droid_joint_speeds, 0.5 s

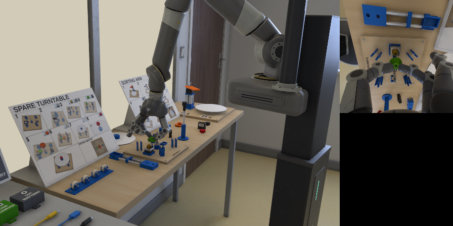R joints -43 45 -18 121 43 17 -31, 473 208 880, 9 2 -100, 97 21 9, 10, tips 0 -19 158, 30 95 176, 0 14 160, -30 95 176. Torso joints 883. Base. Camera -430 1189 1356, 61 -75 -27, -77 -64 3

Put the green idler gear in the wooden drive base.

[0.00, 0.02, -0.01, -0.02, -0.02, 0.04, 0.00, 1.00, 0.000, 0.000, 0.000, 0.000, 0.000, 0.000, 0.000, 0.000, 0.000, 0.000, 0.000, 0.000, 0.000, 0.000, 0.000, 0.000]
